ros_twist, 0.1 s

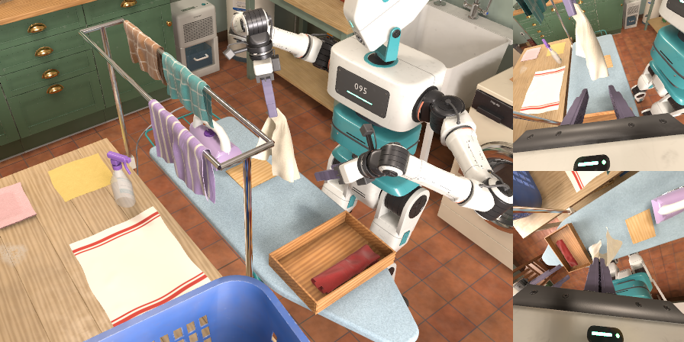R 440 -74 1247, -4 24 -97, -63 -76 -17, 2. L 425 138 1151, -3 -75 -66, -99 9 -6, 50. Base. Camera 1276 843 2102, -49 -58 -66, -76 65 -1

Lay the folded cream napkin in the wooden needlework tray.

right_twist: {linear: {x: 0.004, y: -0.001, z: -0.001}, angular: {x: -0.07, y: -0.10, z: 0.66}}
right_gripper: {position: 0.003}
left_twist: {linear: {x: 0.004, y: -0.002, z: -0.022}, angular: {x: -0.15, y: 0.07, z: 0.03}}
left_gripper: {position: 0.050}
cmd_vel: {linear: {x: 0.000, y: 0.000}, angular: {z: 0.00}}
